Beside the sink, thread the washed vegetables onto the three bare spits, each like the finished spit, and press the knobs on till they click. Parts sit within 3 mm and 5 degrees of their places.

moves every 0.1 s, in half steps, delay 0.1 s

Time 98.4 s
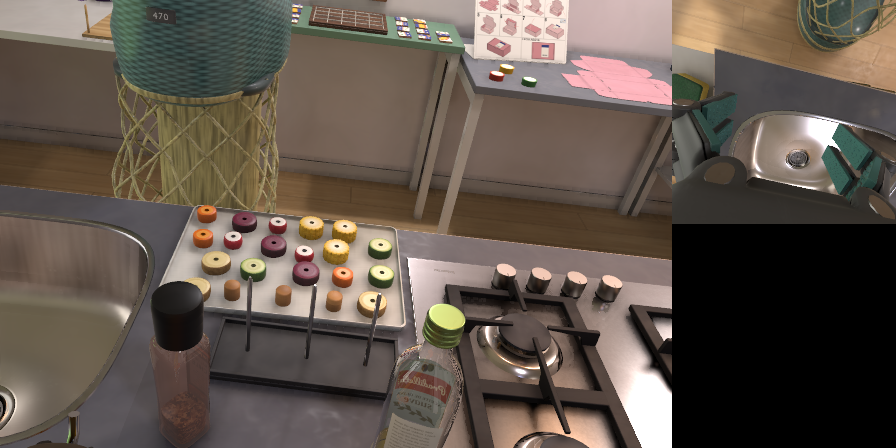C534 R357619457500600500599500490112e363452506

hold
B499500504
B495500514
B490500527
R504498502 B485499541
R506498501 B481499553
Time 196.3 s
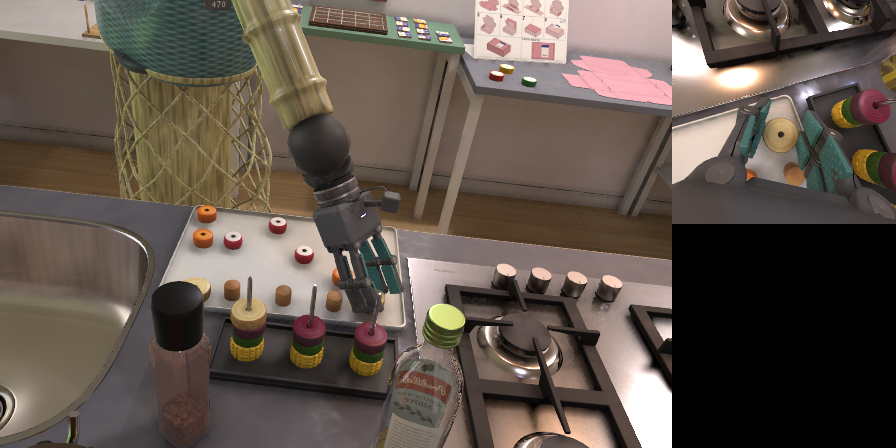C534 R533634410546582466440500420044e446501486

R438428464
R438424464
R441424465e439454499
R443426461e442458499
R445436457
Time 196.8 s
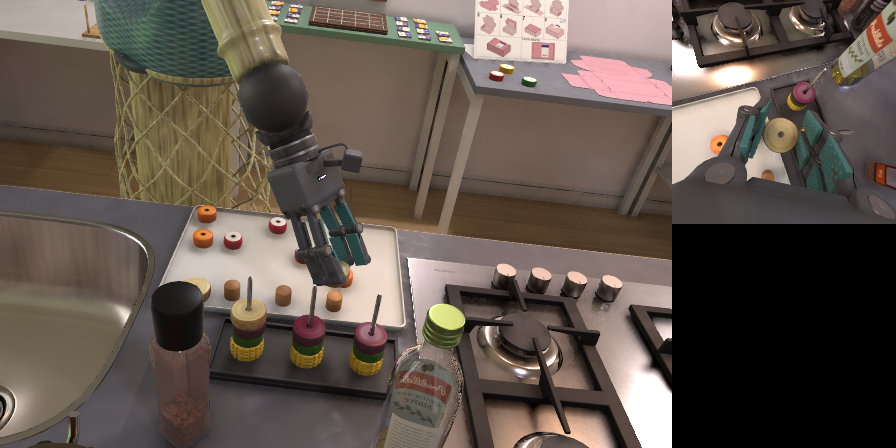C534 R517615401546582466441500420044e431488486

R452448456
R464462462
R474472469
R482482479
R489488486
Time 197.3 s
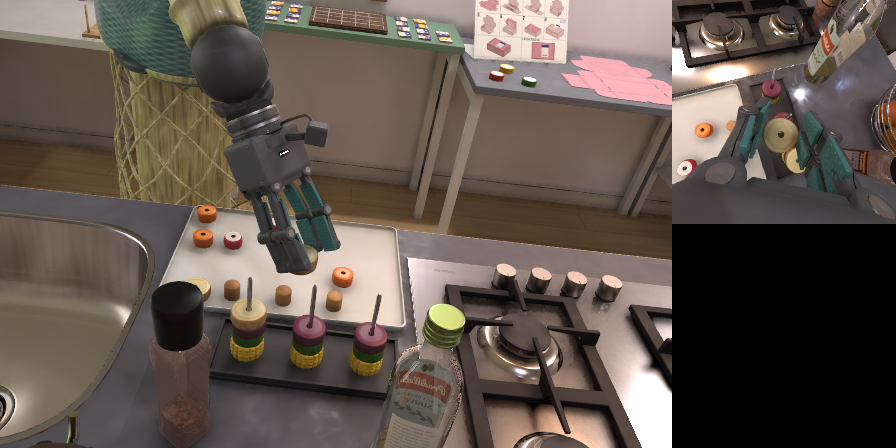C534 R504602389546582466441500420044e421482485

R495494494
hold
hold
R516500491
R530502480
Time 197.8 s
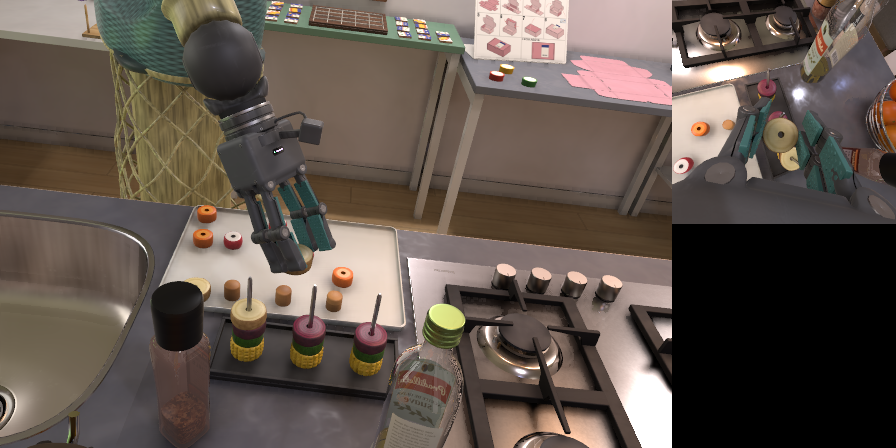C534 R503601388546582466441500420044e420482485

R533508477
R527510482
R514508489
R506510495
R503514500
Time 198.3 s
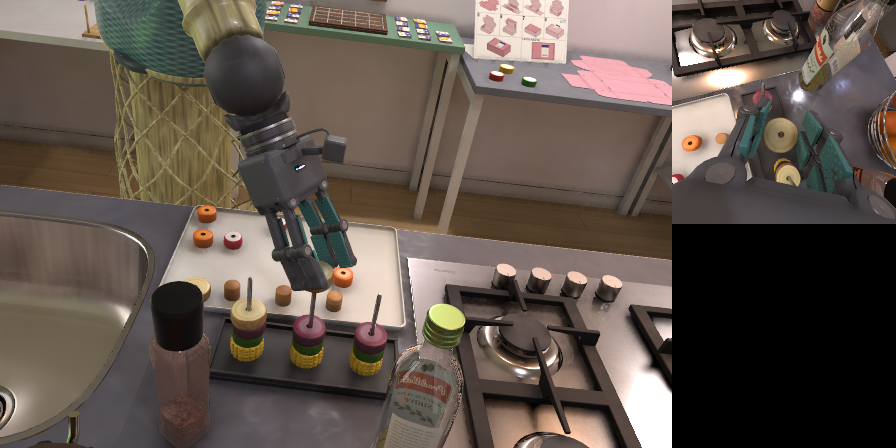C534 R510603383546582466441500420044e426488483

R501520502
R501534502
R501548502
R500556500
R500552500
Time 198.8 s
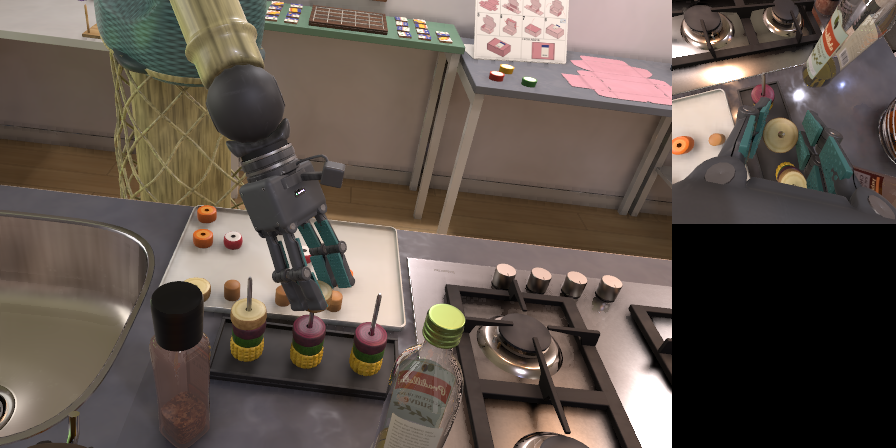C534 R510612383546582466441500420044e427493480

R498540501
R498524501
R498516501
R500510500500500500511
R501504502
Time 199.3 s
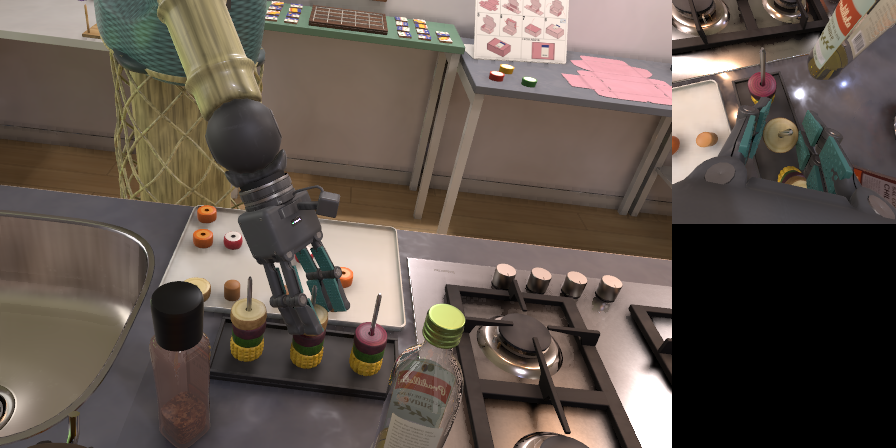C534 R510621383546582466441500420044e427499477

R501502502
hold
hold
hold
R494484505
R487468512
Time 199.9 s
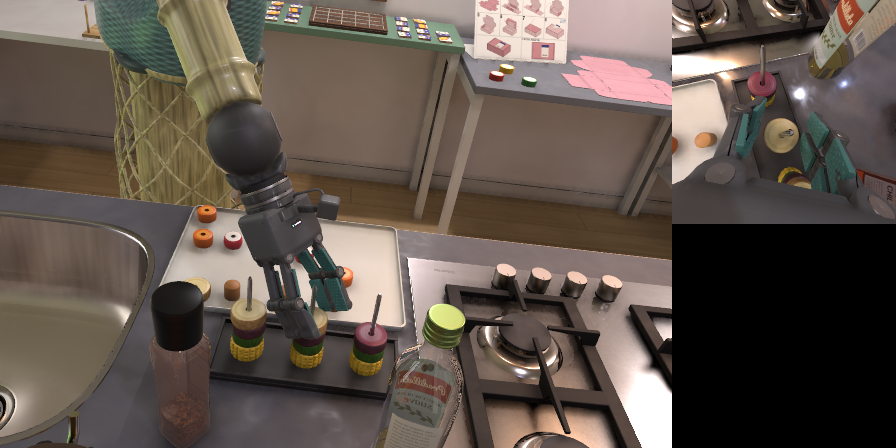C534 R510622383546582466440500420055e427499477

R475452527500502500500
R461452545502504499500
R452472559
R443504568500504500500
R430528560
